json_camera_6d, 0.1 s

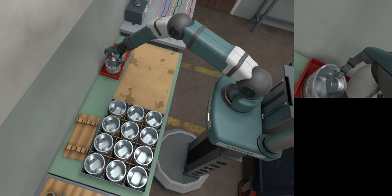R -210 -243 1198, -7 46 89, -83 -52 21, 81, tips 15 -1 125, 21 64 126, 5 125 121. Base. Camera 1069, 12 -49 -86
{"arm": {"position": [-0.210, -0.243, 1.198], "rotation": [-0.552, 0.723, -0.415, -0.831, -0.516, 0.206], "gripper": 0.081, "thumb": [0.015, -0.001, 0.125], "index": [0.021, 0.064, 0.126], "middle": [0.005, 0.125, 0.121]}, "base": [0.000, 0.000, 0.000]}

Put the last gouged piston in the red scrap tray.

{"arm": {"position": [-0.208, -0.242, 1.197], "rotation": [-0.552, 0.723, -0.415, -0.832, -0.515, 0.208], "gripper": 0.080, "thumb": [0.015, -0.002, 0.125], "index": [0.021, 0.075, 0.126], "middle": [0.004, 0.112, 0.124]}, "base": [0.000, 0.000, 0.000]}
